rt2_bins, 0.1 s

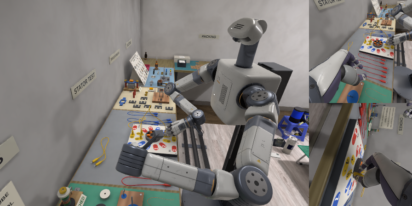R 379 -81 55, 64 -51 -57, 64 77 3, 1, tips 16 34 124, 16 57 125, 6 45 63, -10 43 57, -21 42 52. L 527 294 227, -43 -25 -87, -51 86 0, 8, tips 15 -30 125, 15 -63 125, 6 -43 74, -10 -40 66, -22 -39 60. Base. Camera 550 777 744, -9 -87 -48, -100 9 3

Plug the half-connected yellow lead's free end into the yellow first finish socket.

0 128 128 127 128 128 128 255 128 128 128 128 128 128 128 128 128 128 128 128 128 128 128 128 128 128 128 128 128 233 128 128 128 128 128 128 128 128 128 128 128 128 128 128 128 128 128 128
